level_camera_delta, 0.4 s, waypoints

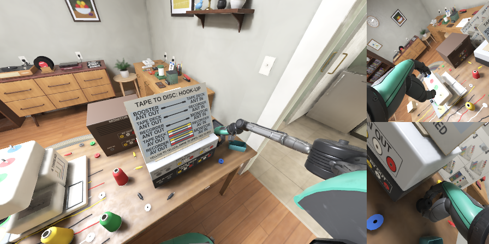R 221 606 515, 0 100 1, -78 0 62, 27, tips 15 25 124, 24 67 125, 6 68 125, -10 40 58, -21 40 52. L -467 110 94, -3 99 13, 26 13 -96, 44, tips 15 -17 124, 24 -76 125, 6 -76 125, -10 -40 66, -22 -39 59. Base. Head -15 38. Camera 655, 1 65 76, 100 -1 0

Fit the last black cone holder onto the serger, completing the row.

R500405500500500500485t502517496i498490498m500493498r499501498l500501499 L500500500500500500499t500500500m500500500r500500500l500500500 B500500500
